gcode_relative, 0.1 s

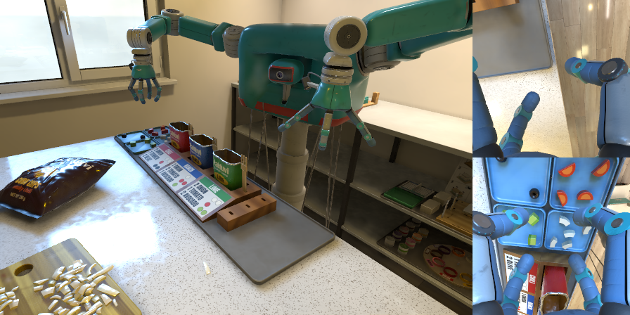R 368 -439 165, 0 0 -100, -64 77 0, 58, tips 0 -36 123, 35 0 123, 0 35 123, -35 0 123. L 393 299 208, 1 -4 -100, -92 -39 0, 40, tips 0 26 123, 95 0 110, 0 -26 123, -96 0 109. Base. Camera 980 562 449, -68 -60 -42, -67 74 2

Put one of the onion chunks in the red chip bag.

T1 G91 G1 X-4.0 Y9.4 Z-9.0 A-0.1 B0.0 C1.2 S49.7
T2 G91 G1 X0.0 Y0.0 Z0.0 A0.0 B0.0 C0.0 S39.6
M100 (base) 0.3 0.1 -0.1
